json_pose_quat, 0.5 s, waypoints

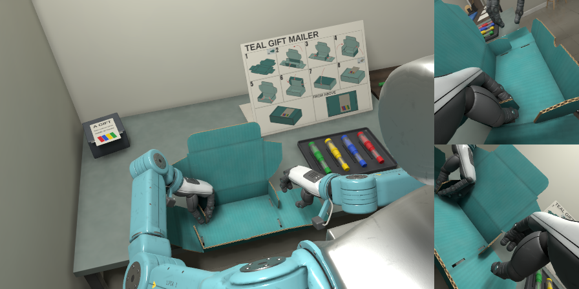R 434 27 927, 31 9 -95, 90 28 32, 34, tips 15 23 124, 21 71 125, 4 71 125. L 485 251 868, -25 0 -97, -30 95 8, 0, tips 17 -38 125, 22 -51 125, 4 -51 123. Base. Camera -122 323 1666, 73 -15 -67, -27 -96 -7
{"right": {"position": [0.434, 0.027, 0.927], "rotation": [0.099, 0.586, 0.793, 0.131], "gripper": 0.034, "thumb": [0.015, 0.023, 0.124], "index": [0.021, 0.071, 0.125], "middle": [0.004, 0.071, 0.125]}, "left": {"position": [0.485, 0.251, 0.868], "rotation": [0.122, 0.155, -0.980, -0.021], "gripper": 0.000, "thumb": [0.017, -0.038, 0.125], "index": [0.022, -0.051, 0.125], "middle": [0.004, -0.051, 0.123]}, "base": [0.000, 0.000, 0.000]}

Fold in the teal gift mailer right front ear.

{"right": {"position": [0.374, 0.020, 0.928], "rotation": [0.043, 0.544, 0.836, 0.060], "thumb": [0.015, 0.022, 0.124], "index": [0.021, 0.072, 0.125], "middle": [0.004, 0.072, 0.125]}, "left": {"position": [0.484, 0.254, 0.853], "rotation": [0.137, 0.157, -0.978, -0.031], "gripper": 0.001, "thumb": [0.017, -0.058, 0.117], "index": [0.020, -0.039, 0.121], "middle": [0.004, -0.048, 0.123]}}
